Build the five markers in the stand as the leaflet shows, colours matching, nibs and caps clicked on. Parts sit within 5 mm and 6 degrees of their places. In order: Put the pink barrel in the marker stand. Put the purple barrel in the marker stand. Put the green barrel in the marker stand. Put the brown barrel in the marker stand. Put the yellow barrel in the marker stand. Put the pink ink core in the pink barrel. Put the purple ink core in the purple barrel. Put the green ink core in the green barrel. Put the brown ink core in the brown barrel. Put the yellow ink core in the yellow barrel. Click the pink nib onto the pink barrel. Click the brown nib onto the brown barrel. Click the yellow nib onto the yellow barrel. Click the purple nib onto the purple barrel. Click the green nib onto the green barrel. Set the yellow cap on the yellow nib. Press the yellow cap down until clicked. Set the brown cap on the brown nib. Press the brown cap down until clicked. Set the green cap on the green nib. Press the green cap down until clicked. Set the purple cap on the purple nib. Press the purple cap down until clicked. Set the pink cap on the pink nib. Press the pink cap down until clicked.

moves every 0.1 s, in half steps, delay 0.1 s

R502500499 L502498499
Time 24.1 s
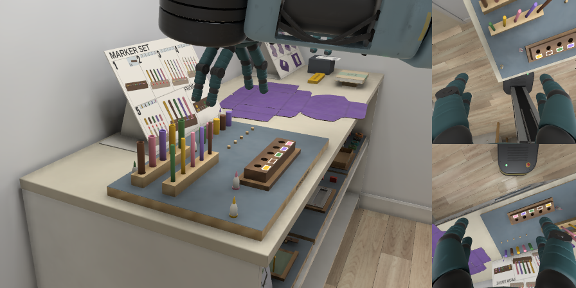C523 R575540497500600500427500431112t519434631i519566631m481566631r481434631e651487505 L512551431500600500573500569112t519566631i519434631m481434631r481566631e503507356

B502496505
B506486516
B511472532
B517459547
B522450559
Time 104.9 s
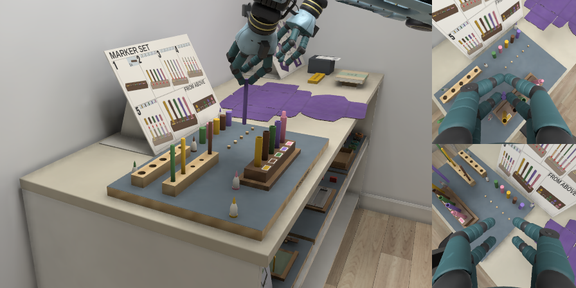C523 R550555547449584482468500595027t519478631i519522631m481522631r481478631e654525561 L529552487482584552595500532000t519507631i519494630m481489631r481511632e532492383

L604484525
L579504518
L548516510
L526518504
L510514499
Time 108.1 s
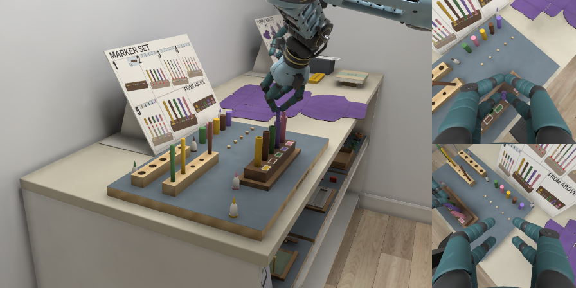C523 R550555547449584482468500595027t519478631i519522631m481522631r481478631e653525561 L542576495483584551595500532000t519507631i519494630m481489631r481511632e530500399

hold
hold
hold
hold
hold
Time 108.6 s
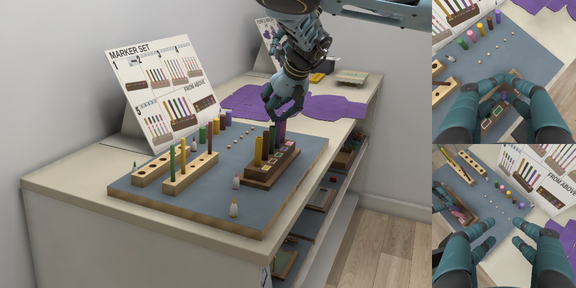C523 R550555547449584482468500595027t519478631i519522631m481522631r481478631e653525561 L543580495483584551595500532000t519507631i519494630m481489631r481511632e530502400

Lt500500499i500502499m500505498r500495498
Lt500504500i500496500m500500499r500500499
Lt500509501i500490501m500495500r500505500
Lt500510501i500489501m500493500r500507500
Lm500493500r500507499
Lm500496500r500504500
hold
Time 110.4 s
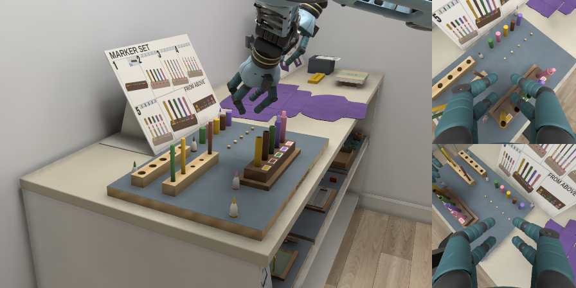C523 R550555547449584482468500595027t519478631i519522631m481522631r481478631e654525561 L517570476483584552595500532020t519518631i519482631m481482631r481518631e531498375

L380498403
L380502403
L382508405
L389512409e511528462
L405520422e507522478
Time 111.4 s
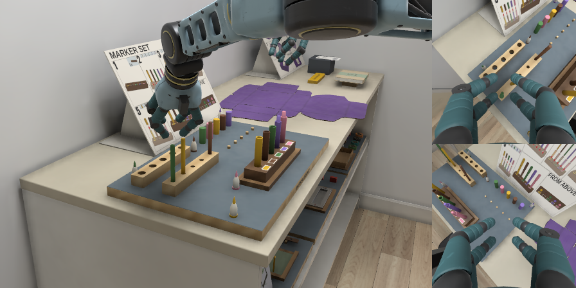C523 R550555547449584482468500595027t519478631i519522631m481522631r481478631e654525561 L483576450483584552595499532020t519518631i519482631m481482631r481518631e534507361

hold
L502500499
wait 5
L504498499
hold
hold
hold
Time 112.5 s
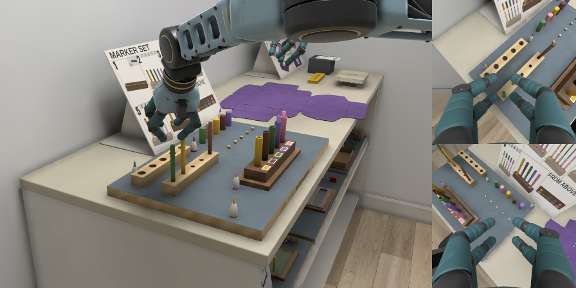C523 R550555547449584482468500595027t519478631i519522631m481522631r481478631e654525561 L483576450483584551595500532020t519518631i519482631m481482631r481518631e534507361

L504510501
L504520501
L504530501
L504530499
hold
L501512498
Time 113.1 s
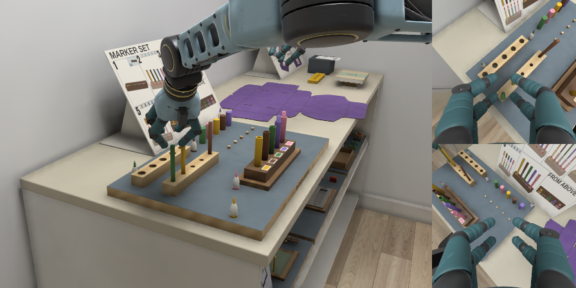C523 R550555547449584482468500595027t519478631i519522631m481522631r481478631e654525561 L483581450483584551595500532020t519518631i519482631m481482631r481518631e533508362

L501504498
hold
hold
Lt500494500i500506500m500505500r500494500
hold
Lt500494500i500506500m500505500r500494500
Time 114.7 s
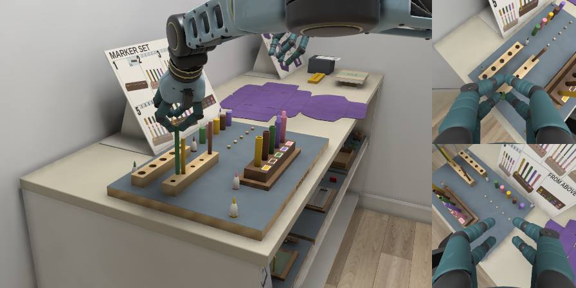C523 R550555547449584482468500595027t519478631i519522631m481522631r481478631e654525561 L488568453482584552595500532000t519506631i519493630m481488631r481510631e535503360

L614428563t500499499i500502499
L624436569
L628444570
L630448571t500498500i500503499
L632454571e495450553
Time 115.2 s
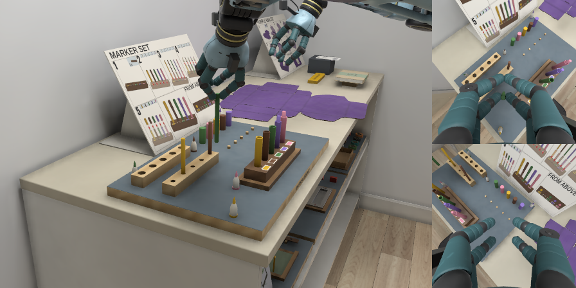C523 R550555547449584482468500595027t519478631i519522631m481522631r481478631e653525561 L510556465482584551595500532000t519507630i519493630m481488631r481510631e535495363

L630458571e496448563
L625466568t500498499e498448571
L618474564
L599490553
L577508540
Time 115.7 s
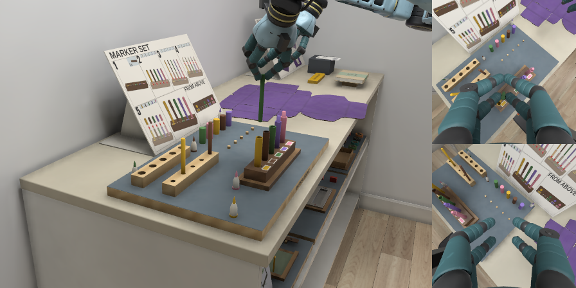C523 R550555547449584482468500595027t519478631i519522631m481522631r481478631e653525561 L535550479482584551595500532000t519506630i519493630m481488631r481510631e535485376

L547516523
L525518510
L511514501
L504510499
hold
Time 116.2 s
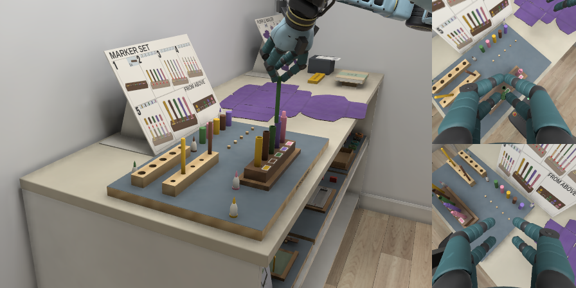C523 R550555547449584482468500595027t519478631i519522631m481522631r481478631e653525561 L539553481483584551595500532000t519506630i519493630m481488631r481510631e534485381

L501502498
hold
L501500498
hold
hold
hold
hold
L501500496
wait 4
L496502507
L492504517
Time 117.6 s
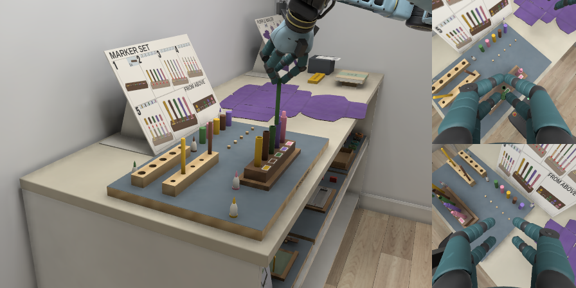C523 R550555547449584482468500595027t519478631i519522631m481522631r481478631e653525561 L539553481483584551595500532000t519506630i519493630m481488631r481510631e534485381

L491508521
L494510516
L496512509
L501512502
L501514498
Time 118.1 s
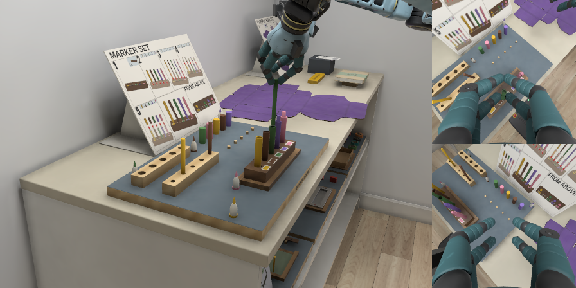C523 R550555547449584482468500595027t519478631i519522631m481522631r481478631e653525561 L538555485483584551595500532000t519506630i519493630m481488631r481510631e534486384

L501514498
hold
hold
hold
hold
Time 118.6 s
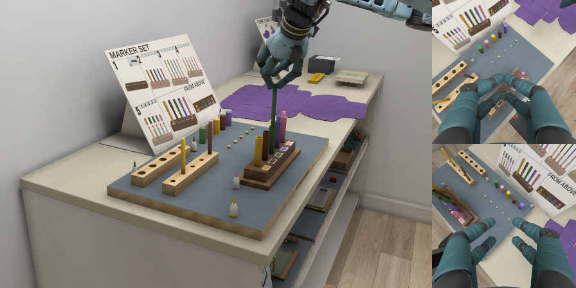C523 R550555547449584482468500595027t519478631i519522631m481522631r481478631e654525561 L538557485483584551595500532000t519506630i519493630m481488631r481510631e533487385

L501514496
L501532496
L501558498
L501578498e487532522
L499590498e486540526
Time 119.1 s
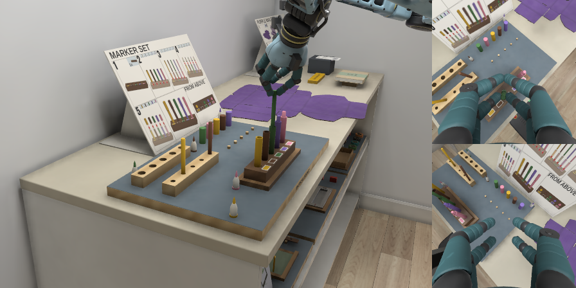C523 R550555547449584482468500595027t519478631i519522631m481522631r481478631e653525561 L538566485483584551595500532000t519506630i519493630m481488631r481510631e532490386

L501594496
L501580496
L501562496
L501538496
hold
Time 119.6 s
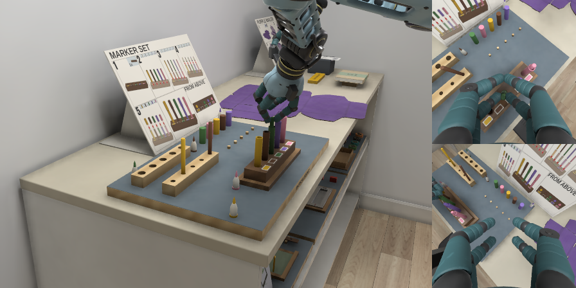C523 R550555547449584482468500595027t519478631i519522631m481522631r481478631e654525561 L538579485483584551595500532000t519506630i519493630m481488631r481510631e530498390

L501506498
hold
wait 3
Lt500502500i500500499m500503499r500498499
Lt500507500i500494500m500498499r500504499
Lt500511501i500490501m500494500r500508500
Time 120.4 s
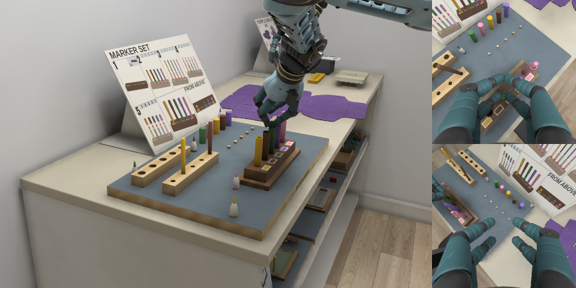C523 R550555547449584482468500595027t519478631i519522631m481522631r481478631e653525561 L538579485483584551595500532000t519509630i519492630m481488631r481511631e530498390

Li500490501m500494500r500508500
hold
Lr500502500
hold
L501494498
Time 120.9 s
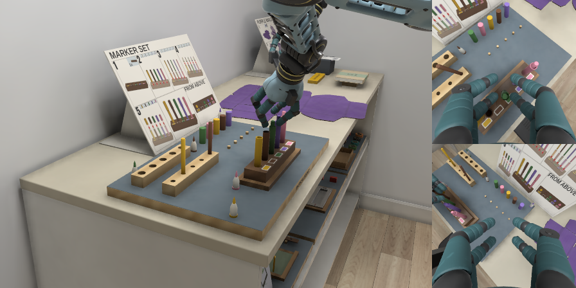C523 R550555547449584482468500595027t519478631i519522631m481522631r481478631e654525561 L538580485483584551595500532019t519518631i519482631m481482631r481518631e530498390

L495476497
L483456498
L451446501
L414448504
L382462506e503488487
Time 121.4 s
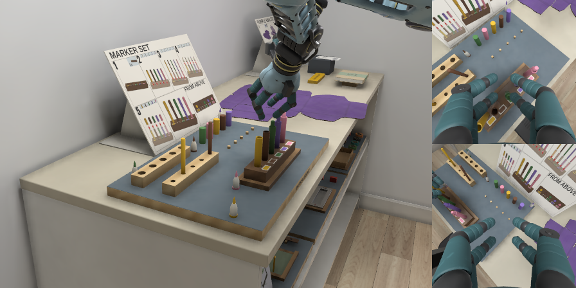C523 R551555547449584482468500595027t519478631i519522631m481522631r481478631e654525561 L532573485483584551595500532019t519518631i519482631m481482631r481518631e531495388

L363476507e499504496
L361492505e495518505
L371506505
L397522502
L426532501
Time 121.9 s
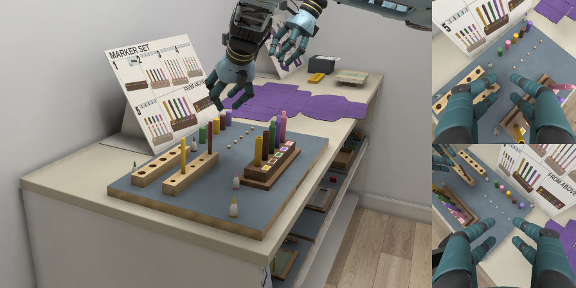C523 R550555547449584482468500595027t519478631i519522631m481522631r481478631e654525561 L507572487484584551595499532019t519518631i519482631m481482631r481518631e530498388

L456532499
L479524497
L493514498
hold
L501502498
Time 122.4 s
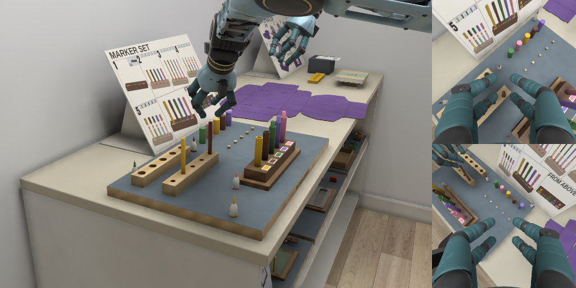C523 R550555547449584482468500595027t519478631i519522631m481522631r481478631e654525561 L502576487483584551595500532019t519518631i519482631m481482631r481518631e529502390

hold
L501500498
hold
L501502498
L502510499
L504522499
L504528499
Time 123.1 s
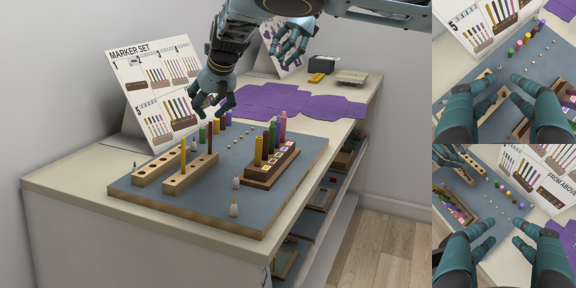C523 R550555547449584482468500595027t519478631i519522631m481522631r481478631e654525561 L502577487483584551595500532019t519518631i519482631m481482631r481518631e529502390

L503530497
L501522498
hold
hold
hold
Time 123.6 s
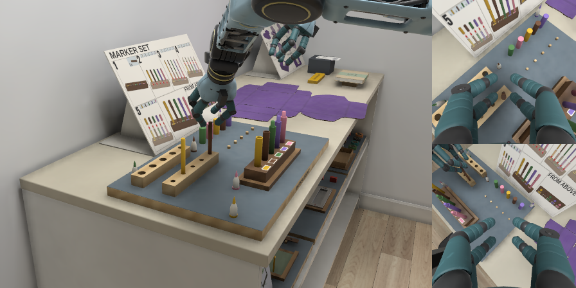C523 R550555547449584482468500595027t519478631i519522631m481522631r481478631e654525561 L502582488483584551595500532019t519518631i519482631m481482631r481518631e529504391

hold
Lt500495500i500505500m500505500r500495500
hold
Lt500494500i500505500m500505500r500495500
Lt500494500i500505500m500505500r500495500
Lt500494500i500505500m500505500r500495500
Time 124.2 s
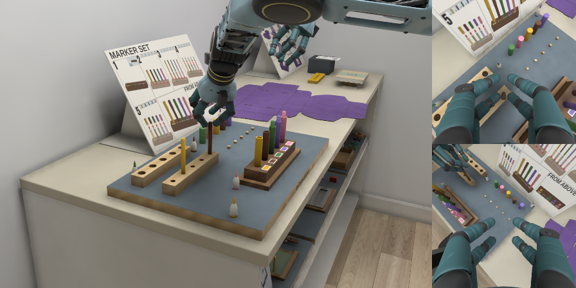C523 R550555547449584482468500595027t519478631i519522631m481522631r481478631e654525561 L502582488483584551595500532007t519511631i519487631m481487631r481513631e529504391

Lt500494500i500505500m500505500r500495500
Lt500495500i500505500m500501500r500499500
Li500505500r500500499
L501496498t500498499i500502499m500505498r500496498
L501474498t500494497i500508496m500511496r500489496
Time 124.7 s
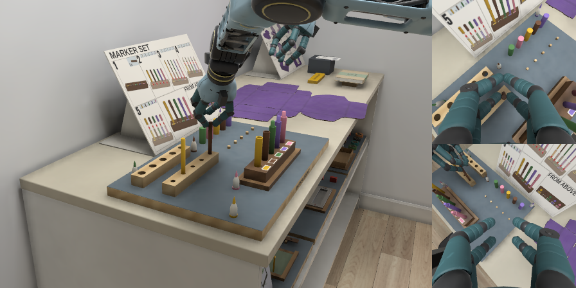C523 R550555547449584482468500595027t519478631i519522631m481522631r481478631e654525561 L502582488483584551595500532000t519506632i519492632m481488632r481512631e529504391

L503448497t500497498i500504497m500508497r500492498
L514416492i500504498r500493498
L531396486
L558392477e516436459
L583396468
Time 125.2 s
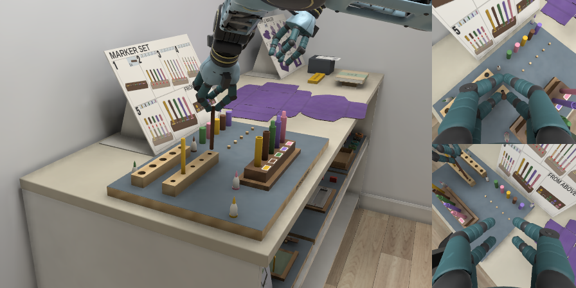C523 R550555547449584482468500595027t519478631i519522631m481522631r481478631e654525561 L505568486482584552595500532000t519505631i519492631m481489631r481511632e530497386

L601406461
L614414455
L616428455
L610444455
L594470463e519470468
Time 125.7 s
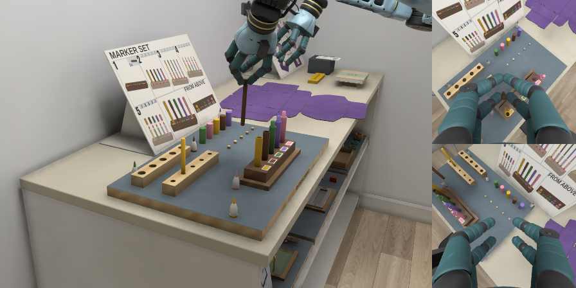C523 R550555547449584482468500595027t519478631i519522631m481522631r481478631e654525561 L525552478482584552595500532000t519505631i519492631m481489631r481511632e535486375

L571494471t500498499
L545512482i500503499
L524518490
L511516495
hold
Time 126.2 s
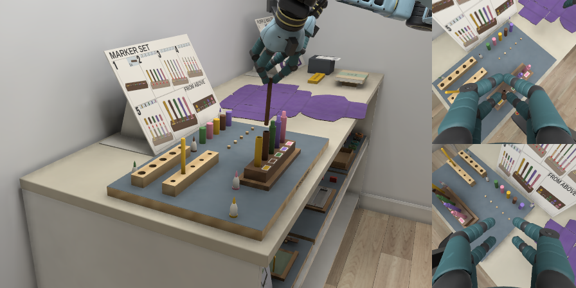C523 R550555547449584482468500595027t519478631i519522631m481522631r481478631e653525561 L534553475483584552595500532000t519505631i519492631m481489631r481511632e536484373

hold
hold
hold
L502504499
L501506502
L501512502
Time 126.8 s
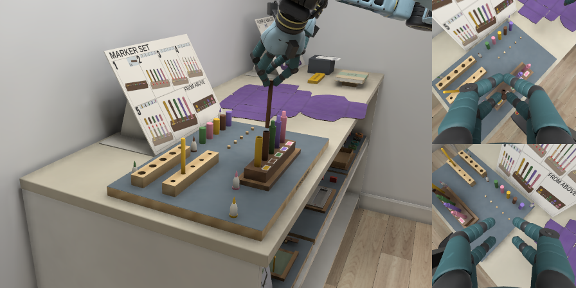C523 R550555547449584482468500595027t519478631i519522631m481522631r481478631e654525561 L534553475483584551595500532000t519505631i519492631m481489631r481511632e536485374

L501514502
L502514499
L502514499
L502514499
L502512499
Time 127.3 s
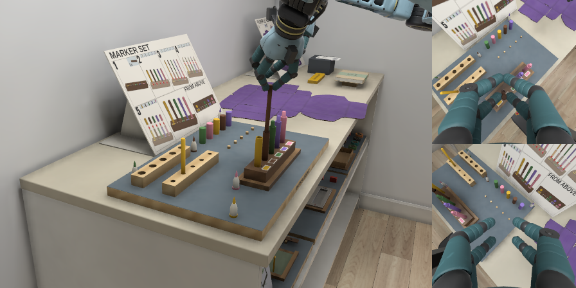C523 R550555547449584482468500595027t519478631i519522631m481522631r481478631e654525561 L534556476483584551595500532000t519505631i519492631m481489631r481511632e535486375

L501510498
hold
hold
hold
hold
L501514498
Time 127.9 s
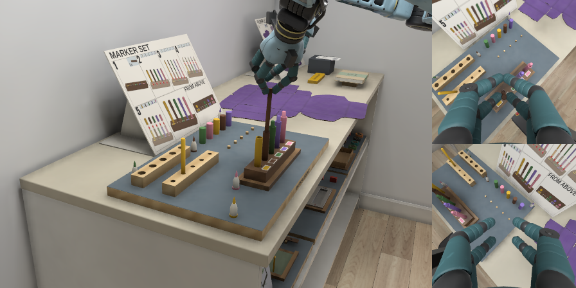C523 R550555547449584482468500595027t519478631i519522631m481522631r481478631e654525561 L534558475483584551595500532000t519505631i519492631m481489631r481511632e535486375

L501530498
L502556499
L502576499e484532525
L504592499e482536525
L503594497
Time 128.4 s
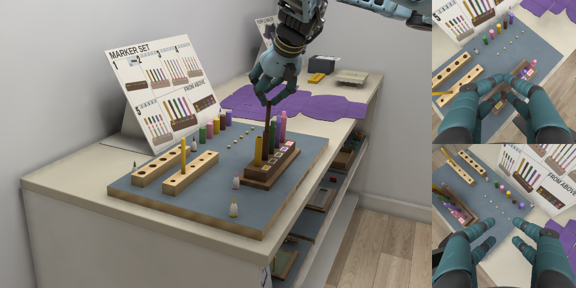C523 R550555547449584482468500595027t519478631i519522631m481522631r481478631e654525561 L534570476483584551595500532000t519505631i519492631m481489631r481511632e532491378

L505582497
L503562495
L503536497
hold
hold
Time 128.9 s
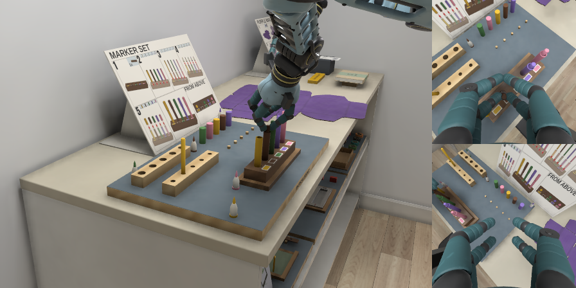C523 R550555547449584482468500595027t519478631i519522631m481522631r481478631e654525561 L534579476483584552595500532000t519505631i519492631m481489631r481511632e530497381

hold
L501502498
hold
Lm500506498
Lt500502499i500500499m500503498r500497498
L501502498t500509500i500494500m500497499r500503499
Lt500513500i500490500m500493499r500507499
Lt500511501i500490501m500493500r500507500
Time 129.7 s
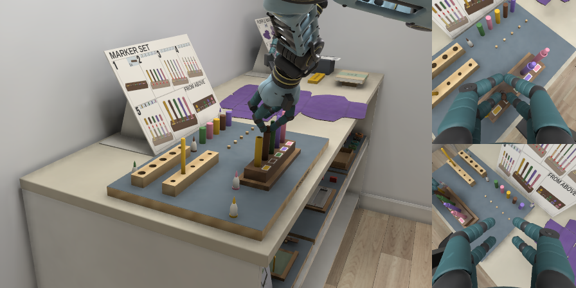C523 R550555547449584482468500595027t519478631i519522631m481522631r481478631e653525561 L534580476483584551595500532004t519510630i519490631m481488631r481512631e530497381

hold
Lt500502500i500497500
Li500499500r500501500
L499496498
L495476495
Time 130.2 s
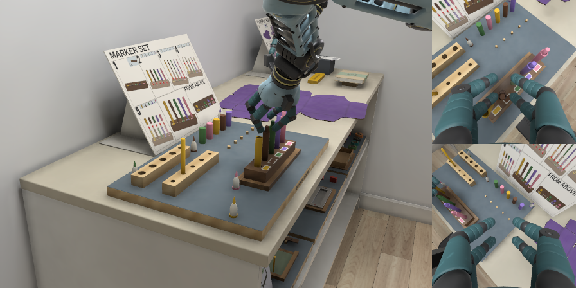C523 R550555547449584482468500595027t519478631i519522631m481522631r481478631e654525561 L534580476483584551595500532020t519518631i519482631m481482631r481518631e530497381

L483456490
L451446480e512478458
L417450466e512494443
L385462456
L366474448
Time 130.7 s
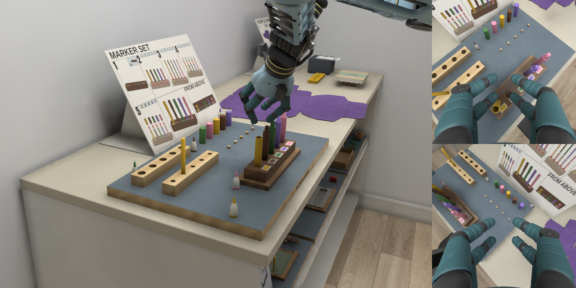C523 R551555547449584482468500595027t519478631i519522631m481522631r481478631e654525561 L526572473483584551595500532020t519519631i519482631m481482631r481518631e532495373

L360486446
L359494444
L366504446
L375512450
L400524458
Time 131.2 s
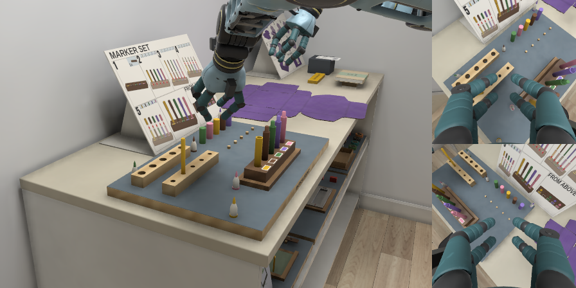C523 R550555547449584482468500595027t519478631i519522631m481522631r481478631e654525561 L497571463483584552595499532020t519518631i519482631m481482631r481518631e533500366

L426532470
L456532481
L479524489
hold
hold
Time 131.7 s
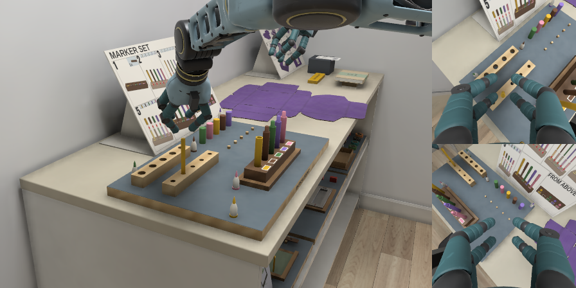C523 R550555547449584482468500595027t519478631i519522631m481522631r481478631e654525561 L488576459483584552595500532020t519518631i519482631m481482631r481518631e532504367

hold
L502500499
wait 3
L504510499
L504520499
L504530499
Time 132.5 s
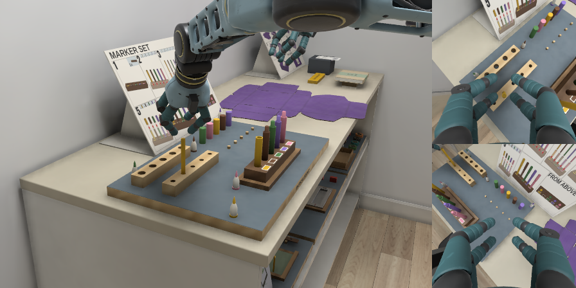C523 R550555547449584482468500595027t519478631i519522631m481522631r481478631e654525561 L488577459483584552595500532020t519518631i519482631m481482631r481518631e532505367

L502530499
L502522499
hold
hold
hold
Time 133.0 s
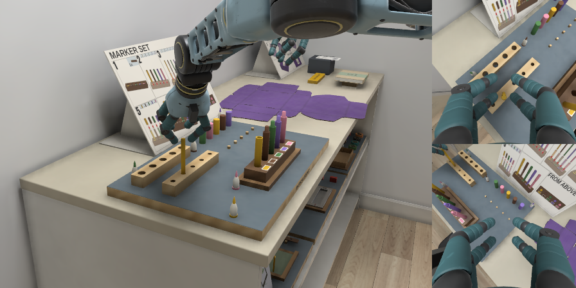C523 R550555547449584482468500595027t519478631i519522631m481522631r481478631e654525561 L488582459483584551595500532020t519518631i519482631m481482631r481518631e531506368

hold
Lt500496500i500505500m500505500r500495500
hold
Lt500496500i500505500
Lt500496500i500505500m500505500r500495500
Lt500496500i500505500m500505500r500495500
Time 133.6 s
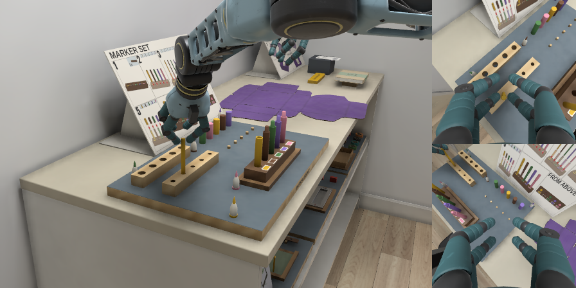C523 R550555547449584482468500595027t519478631i519522631m481522631r481478631e654525561 L488582459483584551595500532011t519514631i519487631m481487631r481513631e531506368

Lt500496500i500505500m500505500
Lt500496500i500505500m500499500r500501500
Lt500496500i500505500m500499500r500501500
Lt500496500i500505500
Lt500495500
L501488498t500498499i500504498m500506498r500494498
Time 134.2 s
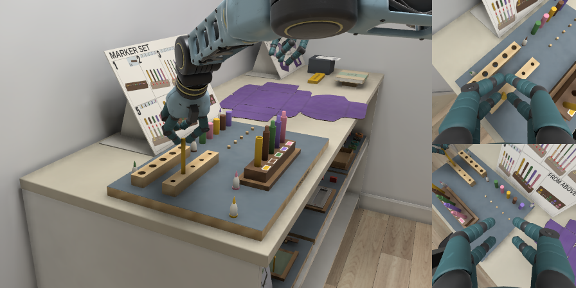C523 R550555547449584482468500595027t519478631i519522631m481522631r481478631e654525561 L488582459483584551595500532000t519507631i519494632m481487631r481513631e531506368

L501466498t500497498i500506497m500508497r500492497
L508438498t500497498i500507497m500508498r500492498e508470490
L520412499
L542400503r500494498
L572402506
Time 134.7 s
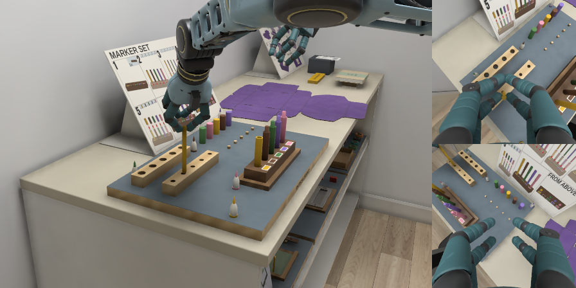C523 R550555547449584482468500595027t519478631i519522631m481522631r481478631e654525561 L490571459482584552595500532000t519507631i519495631m481489632r481511631e533501365

L595410508
L612420508
L620428510t500497499i500505498
L625434511e522460480
L625444511e519462487
